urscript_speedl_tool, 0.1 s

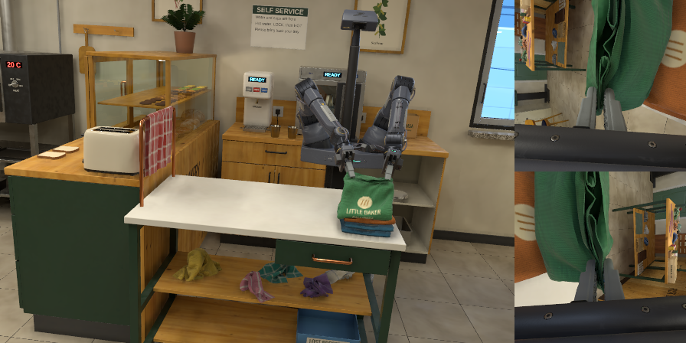R 401 472 1713, 13 54 -83, -5 -83 -55, 8. L 539 473 1700, -29 55 -79, 5 83 56, 8. Base. Camera 1452, 2 27 96, 100 -6 0

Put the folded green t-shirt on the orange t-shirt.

speedl(in_tool([0.000, -0.072, -0.008, 0.10, -0.02, 0.00]), a=5) # right
rq_move(241) # right
speedl(in_tool([0.005, 0.075, -0.008, 0.00, 0.00, 0.00]), a=5) # left
rq_move(245) # left
set_base([0.000, 0.000, 0.00])
